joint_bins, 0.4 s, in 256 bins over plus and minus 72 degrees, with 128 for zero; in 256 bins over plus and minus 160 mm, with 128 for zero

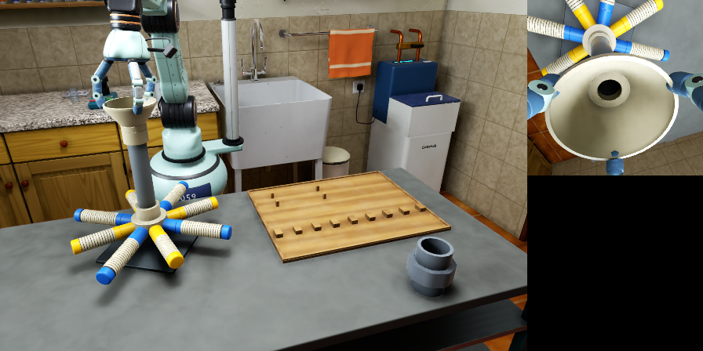R joints 16 16 61 -4 91 31, 502 -160 374, 11 -12 -99, 67 -72 17, 99, tips 0 -57 147, 51 28 147, -50 28 147. Torso joints 311. Base. Camera 1371 -152 594, -85 29 -44, 33 94 -2

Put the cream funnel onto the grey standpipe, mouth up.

128 127 133 128 124 128 152 128 128 128 129 128 128 127 127 128 128 128 128 128
